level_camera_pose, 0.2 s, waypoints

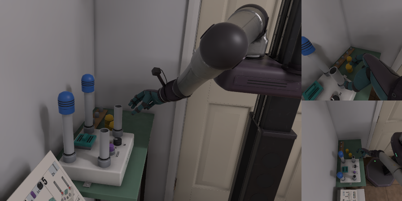R -38 409 904, -71 69 -12, -16 1 99, 56, tips 15 12 124, 24 82 126, 6 82 125, -10 40 66, -22 39 60. Base. Camera 584, 3 38 93, 100 -8 0
R490602476429569488484501599056t500500500i500500500m500500500r500500500l500500500 B500500500

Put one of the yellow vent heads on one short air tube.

R488611495428569488485501599056
